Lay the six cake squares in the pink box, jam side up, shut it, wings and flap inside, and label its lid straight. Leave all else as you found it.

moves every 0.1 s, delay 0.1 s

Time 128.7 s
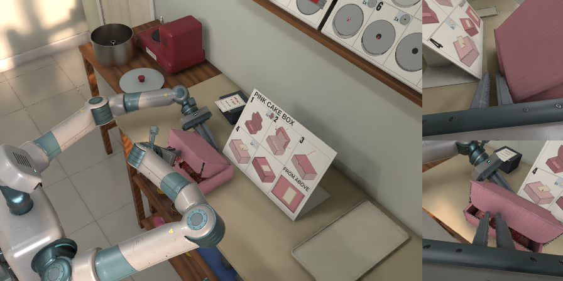C545 R471809534535566567588500453014e496760420 L507831558552550431420500440014e388806590

hold
hold
hold
R500502500
R498507498
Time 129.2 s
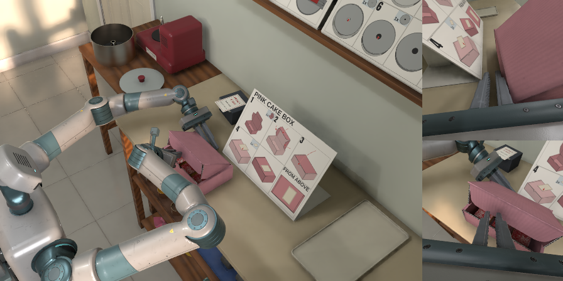C545 R472810534535565567588500453014e497761420 L507831558552550431420500440013e388806590

R495514496
R493519495
R494520495
R496514496
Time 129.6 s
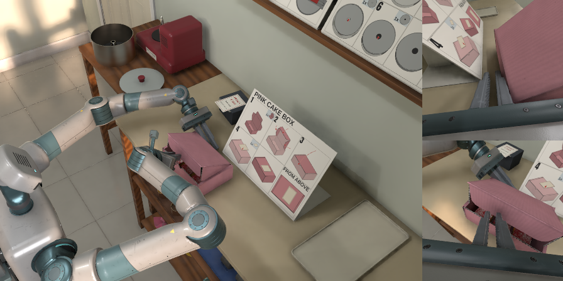C545 R470814533536566567588500453014e497763421 L507831558552550431420500440014e388806590

R498508498
hold
hold
hold
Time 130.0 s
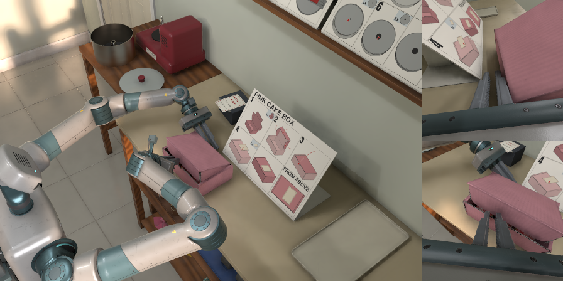C545 R469817532535566567588500453014e498766422 L507831558552550431420500440014e388806590

hold
R492495494
R485489489e497489498
R486473490e493480496
R492459497e492474493
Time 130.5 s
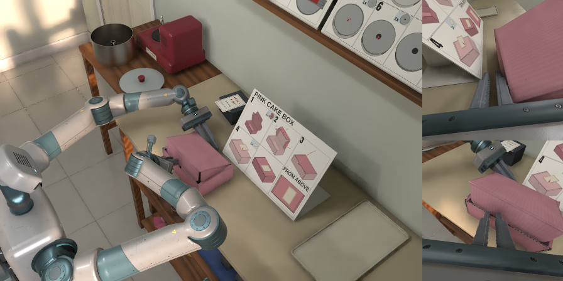C545 R467816530535566567588500453014e497763421 L507831558552550431420500440014e388806590

R502450505e491474493
R511450512e492478494
R522464519e496490498
R529481524e501502503
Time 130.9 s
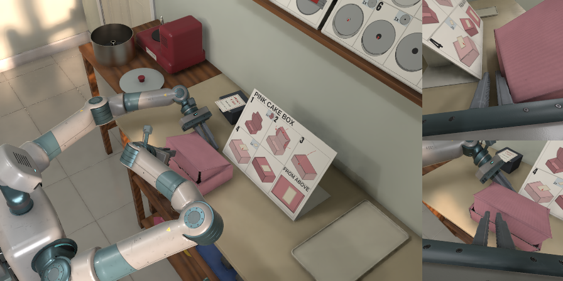C545 R467803531535566566588500453014e495756419 L507831558552550431420500440014e388806590

R530496523e504510506
R525502519
R516502512
hold
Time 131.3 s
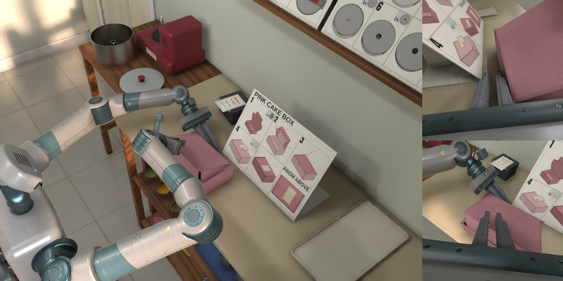C545 R476799539535566566588500453014e495756421 L507831558552550431420500440014e388806590

hold
hold
hold
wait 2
R496510496 L504493513499498501500
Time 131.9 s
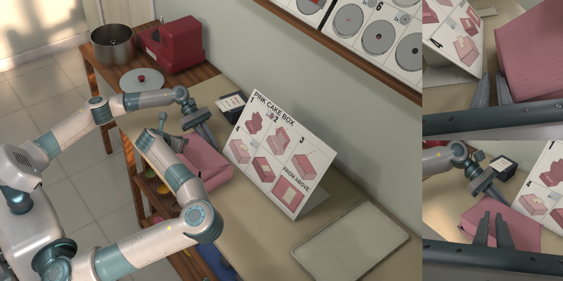C545 R478800540535566567588500453014e495757421 L507831558552550431420500440014e388806590

R493521493 L507488525497495502500
R491531492 L508486529494490505500
R491535492500499500500e507519501 L505489524491485507503
R492535494 L501491518490481509500
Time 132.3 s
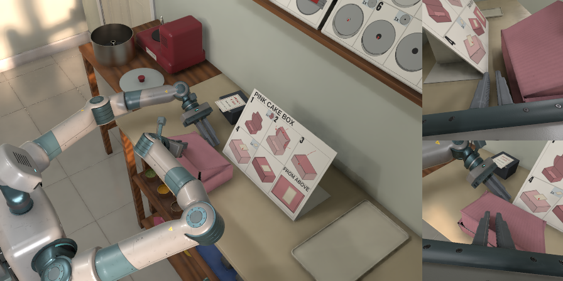C545 R477805539535566567588500453015e496760421 L509829564554549432423496437014e390804589

R494533496 L499492517489479509500
R496526497 L498491516488479509500
R498519498 L498492516487479508503e479495513
L498491516486480508500
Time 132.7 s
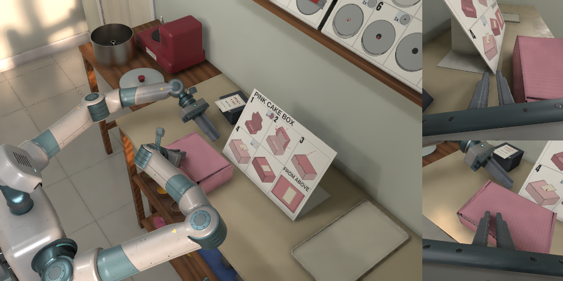C545 R475815538535566567589500454014e498766422 L509826570563547439439481423017e384803593

R499503499 L497491517486480507500
R500486498 L497491516486480507500
R503471494500500500493e496483490 L496491517486479507503
R510462480 L496490517486479506500
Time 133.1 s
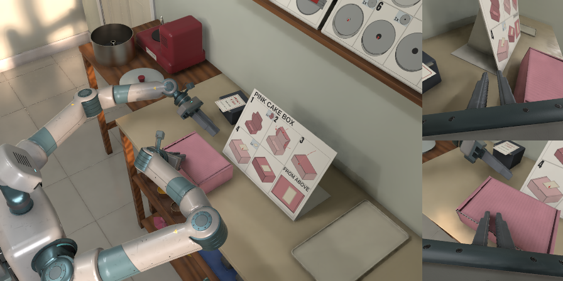C545 R475817537535566567589500454014e499767422 L509824576572544447460464416020e376801597

R518463465500500500490 L495489516485480506500
R525470453 L496490516485480505500
R529477448e503500436 L496491516485480505503
R529482448e501503436 L496491517485480504500
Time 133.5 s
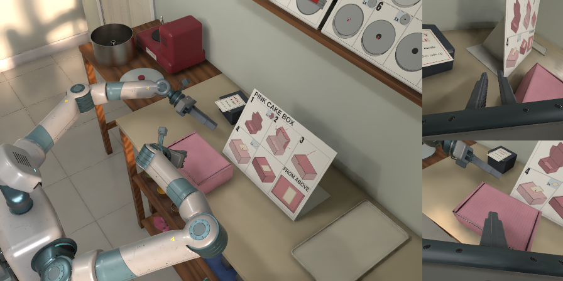C545 R480806529535566567589500454000e499762411 L508821582580542457483448417023e369797601

R526484452e499505441 L495491517484480504500
R521487460e498506452 L495490517484480503500
R516491469 L496490518484480502503
R510494480 L495491518484480502500
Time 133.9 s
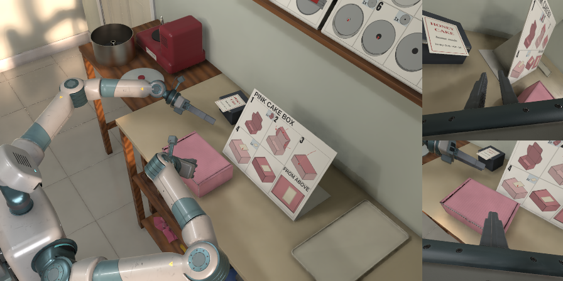C545 R488801513535566567589500454000e498763391 L507819587587539469504433426026e363791602

L495490518483481501500
L495490518483481501500
L495491518483481501500
L495491517483480500500
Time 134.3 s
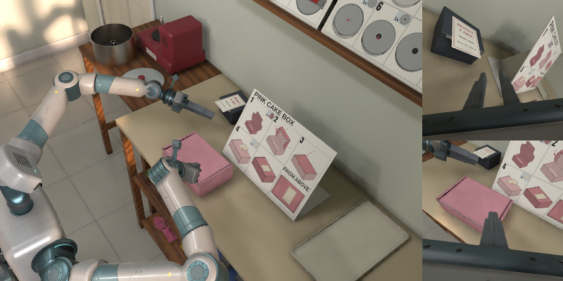C545 R491800509535566567589500454000e498764385 L505816593591536482520421442029e359782602

L495490518483480499500
L494490518483480499500
L494490519483481498500
L494490520484481498500
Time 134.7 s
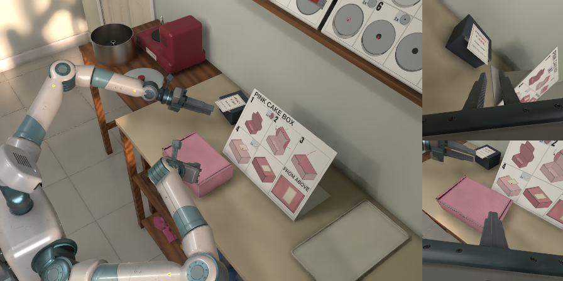C545 R491799508535566567589500454000e498764385 L504813600594533497530411467029e360762596

L494491520484481497500
L494490519484481496500e511471482
L494491518485482496500e509479486
L495493516487484497500e507487491
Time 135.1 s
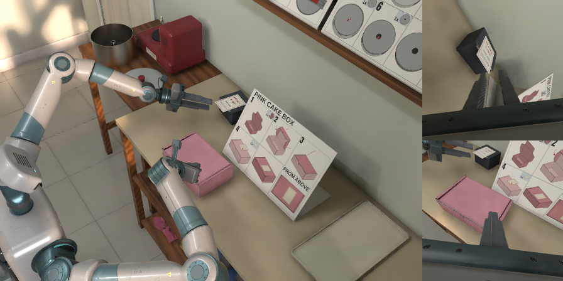C545 R491800509535566567589500454000e498764385 L503810605595531509531406488029e362753592

L496494512490488498500e505493495
L497497507494492499500
L498498503497496499500
hold
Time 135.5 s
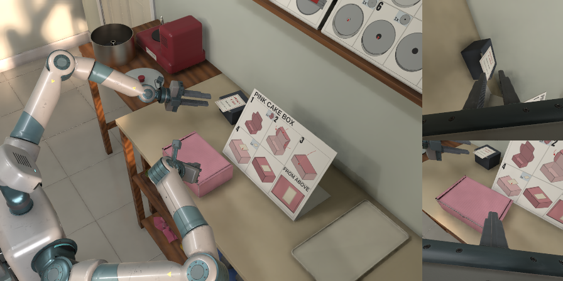C545 R491800509535566567589500454000e498764385 L501809610594530519529404505029e362749589

L499498500
hold
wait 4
L500498500
hold
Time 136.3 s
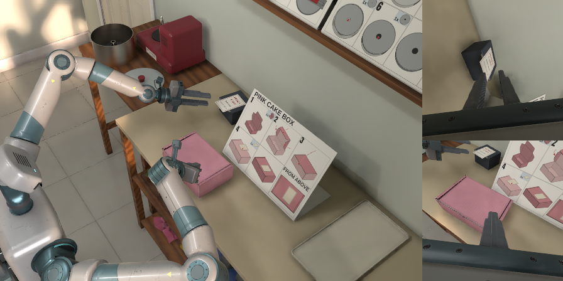C545 R491800509535566567589500454000e498764385 L501808610594529520529404506029e363749589

hold
L499499499
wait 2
L503507499501500494500e500527514
L507514499503500488500e498555527
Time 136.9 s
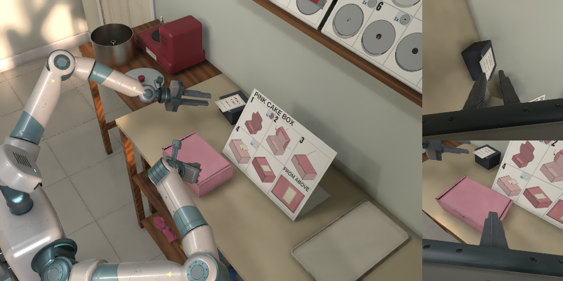C545 R491800509535566567589500454000e498764385 L501808610594529520529404506029e363749589

L509523501504500483500e496582536
L510525504504500480496e497595534
L513521506504500481500
L518515507504500484494
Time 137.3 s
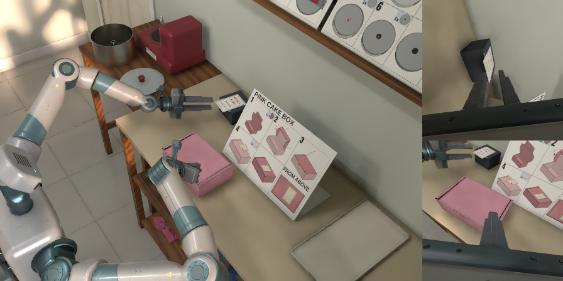C545 R491800509535566567589500454000e498764385 L505815610597515520514401503028e362768598

L523508506
L525504505501500494500
L519501503
hold
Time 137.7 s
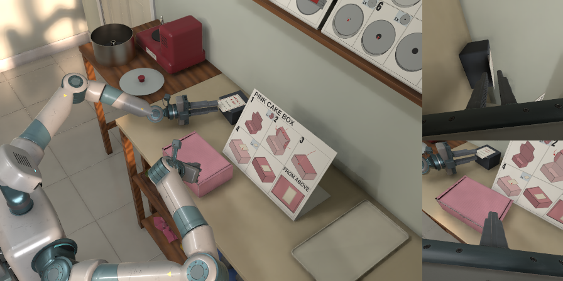C545 R491799509535566567589500454000e498764385 L512819612598501521501400500022e366786601

L504499500
hold
L500498499
L499499499500500500478
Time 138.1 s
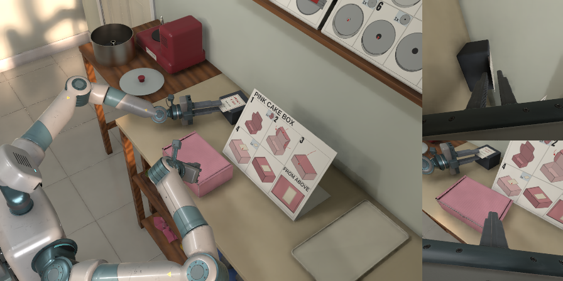C545 R491799509535566567589500454000e498764385 L514819613598500521500400500022e369788600

hold
hold
hold
hold
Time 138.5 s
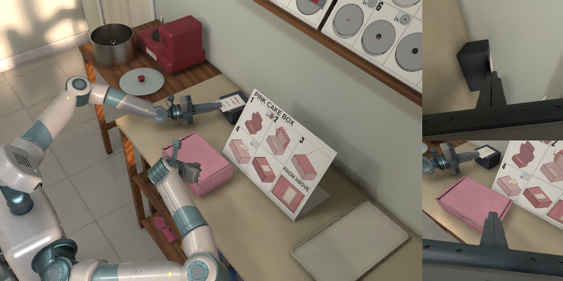C545 R491800509535566567589500454000e498764385 L515819613598500521500400500000e369788600

hold
L496491498
L492483496
L486469493e489474500
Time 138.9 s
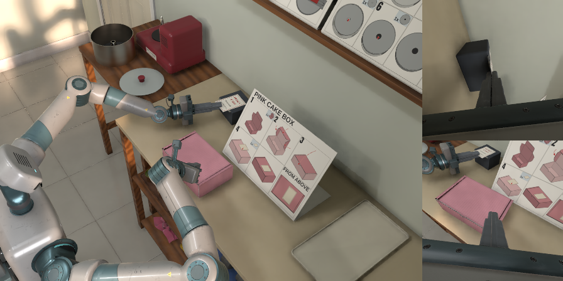C545 R491800509535566567589500454000e498764385 L514818613598500521500400500000e369788600

L482459491
L485452491
L490451494
L495457497
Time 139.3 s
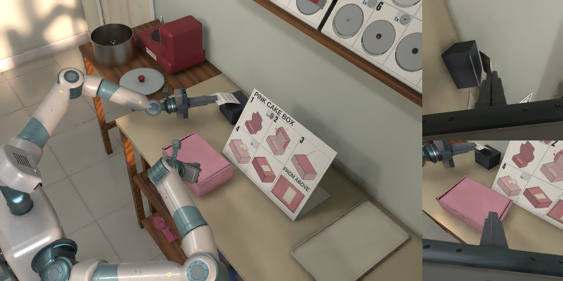C545 R491799508535566567589500454000e498764385 L509806610598500521500400500000e364778600

L498466498
L499479499
hold
hold
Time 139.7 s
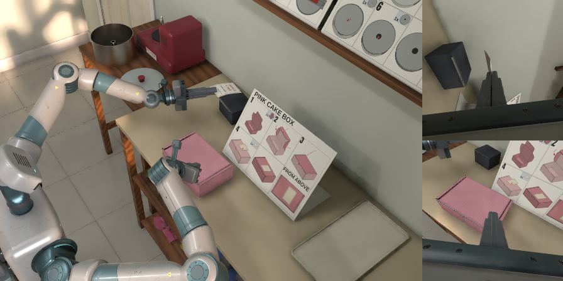C545 R491800508535566567589500454000e498764385 L509796610598500521500400500000e361771599

L499498499
hold
hold
B498498501
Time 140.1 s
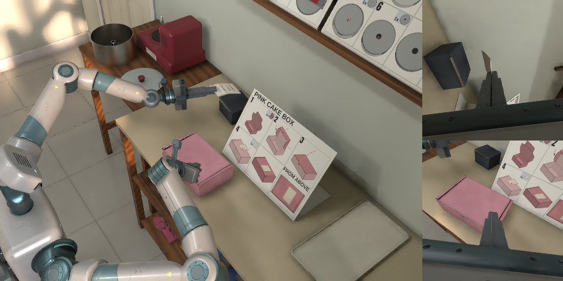C545 R491800509535566567589500454000e498764385 L509795610598500521500400500000e361770599

B494491506
B488480513
B481469519
B475460524
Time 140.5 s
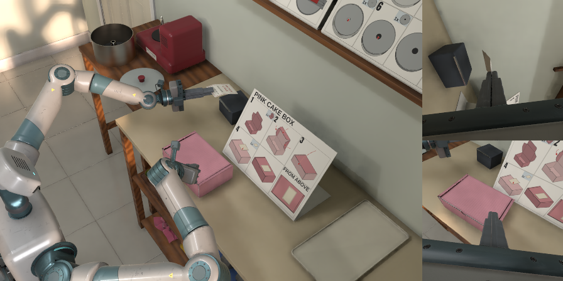C545 R489800507533566567590499456000e499764383 L505796608597500523500400501000e358770594

B471453529
B468448533
B466446534
B466445535
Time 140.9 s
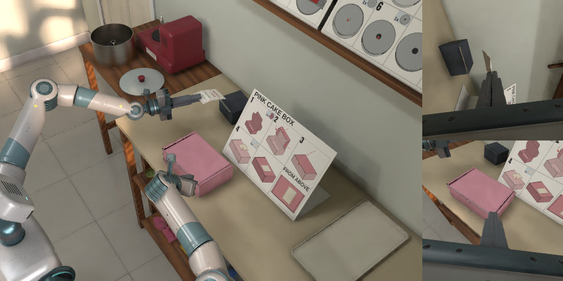C545 R484799492526566571594500466000e507764370 L489795595594500533500400500000e344770565

B467446534
B468449532
B471454529
B476462524
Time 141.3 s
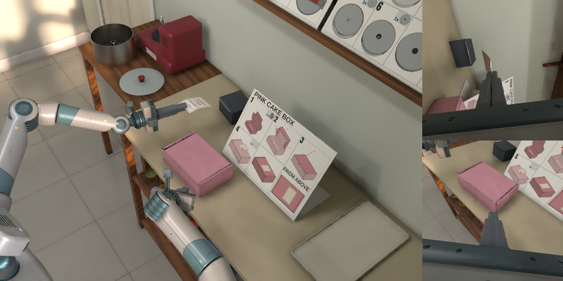C545 R481800480520566573596500474000e513764362 L477795583591500541500400500000e336770544

B482471518
B488481512
hold
hold
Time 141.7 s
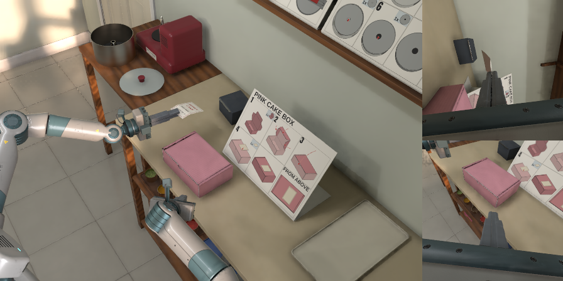C545 R480800473516566574598500479000e518764356 L471795576589500545500400500000e332770528

L498499501500500500500
hold
hold
hold
